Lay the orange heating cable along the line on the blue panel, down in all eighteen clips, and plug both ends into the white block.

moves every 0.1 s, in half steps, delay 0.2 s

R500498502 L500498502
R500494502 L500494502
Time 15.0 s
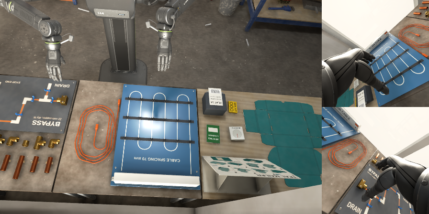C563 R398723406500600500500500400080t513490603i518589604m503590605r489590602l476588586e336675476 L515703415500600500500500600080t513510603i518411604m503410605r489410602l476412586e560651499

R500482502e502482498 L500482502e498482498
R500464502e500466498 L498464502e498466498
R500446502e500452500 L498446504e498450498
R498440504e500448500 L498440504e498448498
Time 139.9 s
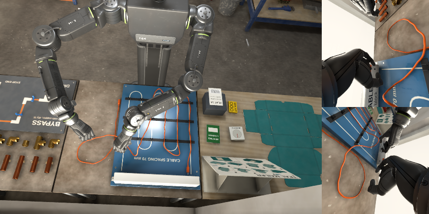C563 R430751331488594467594500467012t514522591i515557591m505536563r492534555l482533550e393682418 L477756321521593471581500558012t514478591i514443591m505464563r491466556l482467549e550703387

R452582472479500509500 L512554498484496488500
R461580477481500507500 L518552502487496490500
R469578482485500506500 L523550503491498493500
R478570487488500504500 L531546506494498497500
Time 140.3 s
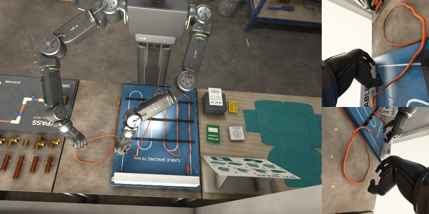C563 R419765325485588455595500468012t514522591i515557591m505536563r492534555l482533550e397692417 L478766319529588463579500561012t514478591i514443591m505464563r491466556l482467549e546706389

R487560492492500503500 L536540509
R496548497494502503500 L532532512
R500538500e528526486 L524526511
R502530502e524518487 L515524508
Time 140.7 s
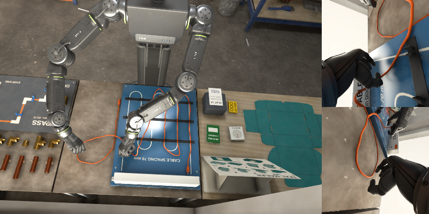C563 R415777322483585449595500468012t514522591i515557591m505536563r492534555l482533550e403703415 L483774320531586460578500562012t514478591i514443591m505464563r491466556l482467549e547711391

R502524502 L509522507
R500516502 L507514505
R502506502
hold
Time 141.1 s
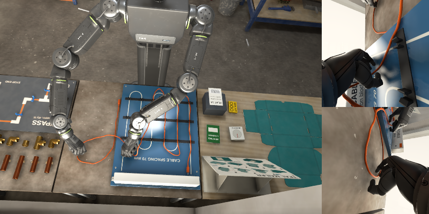C563 R415783321482584449595500468012t514522591i515557591m505536563r492534555l482533550e407707413 L485778321531586460578500562012t514478591i514443591m505464563r491466556l482467549e549713392

hold
hold
Rt500505500i500495500 Lt501495500i501505500l501501501
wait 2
Rt501502500i501496500 Li500504500
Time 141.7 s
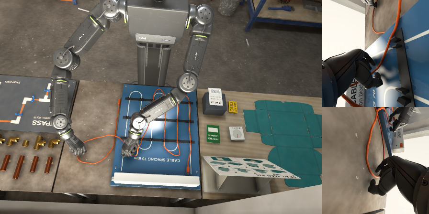C563 R415784321482584449595500467011t514522590i514557591m505536563r492534555l482533550e408708413 L486778321531586460578501562011t514478590i514443591m505464563r491466556l482467550e549713392

Ri501496501 Li500504501
Rt501501500i501496501 Li500504501
Rt500502500i500496500 Lt500498501i500504501
Rt500502500i500495500 Li500505500
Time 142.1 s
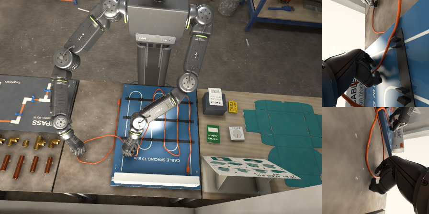C563 R415783321482584448595500468004t514527590i515552591m505536563r492534555l482533550e408708413 L486778321531586460578501562004t514473590i515448591m505464563r492467556l482468550e549713392

Rt500503500i500495500 Lt500497500i501505500
Rt500503500 Lt500496500i500505500
Rt500504500i500496500 Li501505500
Ri500496500 Lt500496500
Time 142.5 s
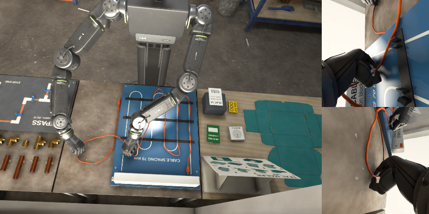C563 R415783321482584448595500467000t514529590i515547591m505536563r492534555l482533550e408708413 L485778321531586460578501562000t514471591i516453591m505464563r492467556l482468550e549713392

Rt500504500i500496500 Lt501496500i501504500
Rt500504500i500496500 Lt500496499i500505499
Rt500504500i501495500 Lt500495499
Rt500505500i501495499 Lt500498498i500502499
Rt500502498i500497498 Lt501494497i501505497m500500498r500500498l500499499
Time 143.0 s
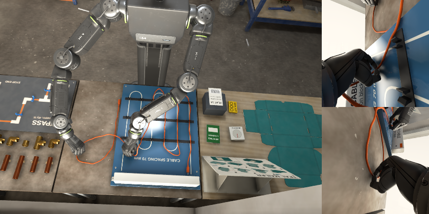C563 R415783321482584448595500468000t514533591i516545592m505536563r492534555l482533550e408708413 L485778321531586460578501562000t514469592i516455592m505464563r492467556l482468550e549713392

Rt501506496i501494496m500500498r500500499l500500499 Lt502491495i502508495m500500497l500500498
Rt501509494i502491494m500500497r500500497l501500498 Lt502490495i502509495r500500497
Rt501510494i502490494 Lm500500497l501500498
Rm500500497l501500498 Lm500500497r500500497l501500498
Rm500500497r500500498l500500498
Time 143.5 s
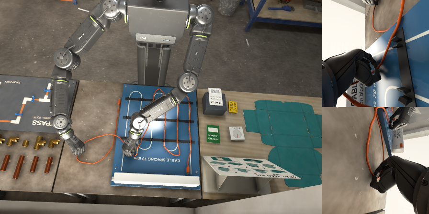C563 R415783321482584448595500468000t514533591i516545592m505536560r492534554l482533549e408708413 L486778321531586460578501562000t515468591i517455592m505464560r492467554l482467549e549713392

Rr500500498l500500498 Lm500500497r500500498l500500498
Rm500500497r500500498l500500498 Lr500500498l500500498
Rr500500498l500500498 Lm500500497r500500498
Rm500500497r500500498 Lr500500498l500499498
Rr500500498l500501498 L502506502m500499498r500499498
Rr500501498 L502512502
Rm500501499 L502514502m500499499l500499499
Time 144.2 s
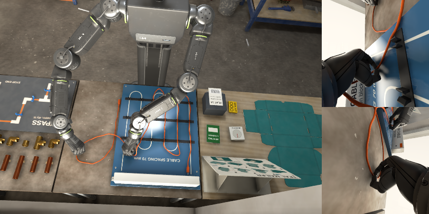C563 R415783321482584448595500467000t515533591i516545592m505536555r492534549l482533545e408708413 L486778321531586460578501562000t514468591i516455592m505464554r492467550l482467545e549713392

Rm500501499l500501499 Lm500499499r500499499
Rr499501499 Ll500499499
Rm500501499
Rl500501499 Lr500499499
Rr500501499
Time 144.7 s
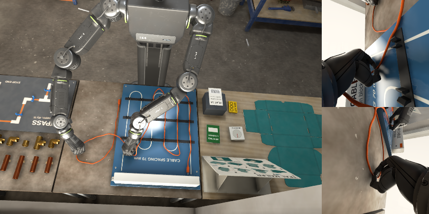C563 R415783322482584448595500467000t515533591i516545592m505537553r491535547l482535543e408708413 L486778321531586460578501562000t514468590i516455591m505462553r492465548l482465543e548713392

R500494502 L502502502
R500482502 L502484502
R502462502 L502466502
R506442501t501507496i501492496 L503452504r499499500
R514418502502504500500t500505497i500495497 L503452508500502500500t501493496i501507496
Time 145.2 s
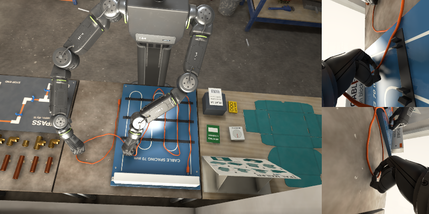C563 R415782321482584449595500467000t515533591i516545592m505538553r492536547l482535542e407708413 L485778321531587461578500562000t514468591i516455592m505462553r492465547l482465543e549713392

R527398503506508497500m500500501r500500501l500499501 L502460512502506500500t501495497i501505498
R536386499510514497500e467408496 L502470512502510500500m500500501
R544382498511518494500t501506497i501494497e476398487 L498476512502512502500r500500501l500500501
R550380499513522494500t501507497 L498480514502512502500
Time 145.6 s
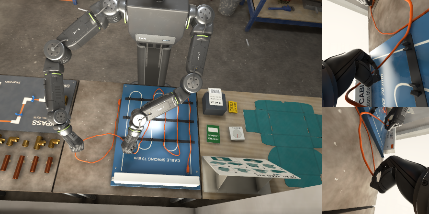C563 R418768321481585451594500465000t514533591i516545592m505538553r492536547l481535543e400699415 L485770322530587460580500561000t514469591i516455592m505462553r491464547l482465543e553711390

R553378501513522492500t501508496i502493496 L498482516503512504500m500501501r500501501
R555376501513522492500t501509495i502492495 L498480516503514504500
R552376499513522492500i501491495m500500499r500500499 L500478516502514502500
R552376499513522492500t500510494i499490494e512426486 L500476516504514501500
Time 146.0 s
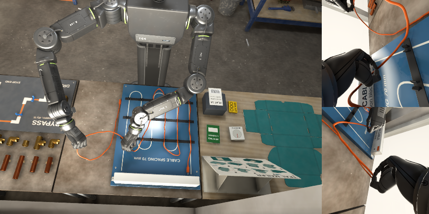C563 R426747321478589460589500454000t515533591i517545593m505538554r492536548l481534543e396680414 L484767324526588459584500555000t514469591i516455592m505463554r491464548l481465544e557710389

R552376497511522492500i497491494l500501499e515428490 L500474518504514501500
R550378499511520492500e519434487 L502474518504514503500l501501500
R550378499511520490500e521438489 L501472520504516503500
R550376499511520490500t503509495i502492495e524442487 L501470520504516503500
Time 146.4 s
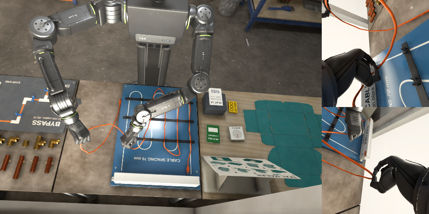C563 R434726320478592469582500442000t514533591i516545593m505538553r492536547l481535543e397666413 L484763327522589459588500547000t514469591i516455592m505463554r491465548l481465544e561708388

R552376499511520490500t502506497i501494497e530442484 L501468520504516501500
R552378499511522490500t502505497i501495497m500500501r500500501l501499501e534442483 L503468520506516501500
R554378499511522490500e540442483 L502468518506518503500
R554380499511522490500m500500502e544444482 L502464518508520503500
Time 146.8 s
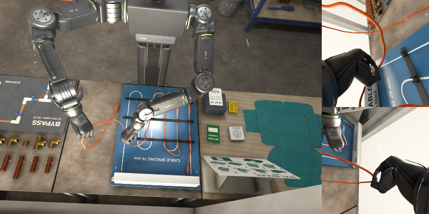C563 R443705320480595478574500433000t513533591i516545593m505538553r492536547l481535542e401655411 L484758330517590460592500538000t514469591i516455592m505463554r491465548l482466544e565705386

R556382499511522489500r500500501e548446482 L504462518508522503500
R555390501509522489500l500500501 L506460515508522503500
R551404501507520489500 L510464513508522503500
R542422500507516491500 L509468509508518501500
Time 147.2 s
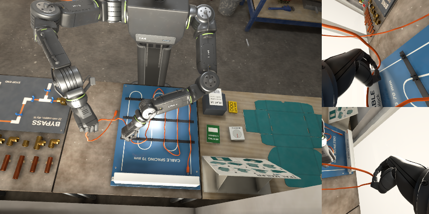C563 R452684320484598487564500423000t513533591i516544592m505538554r492536548l482534543e408645409 L484752333511592462596500527000t514469591i516455592m505463554r491465548l482466544e569701385

R534440499505512493500 L507474507506514501500
R522462501503508496500 L505482505504510501500
R512480502
hold
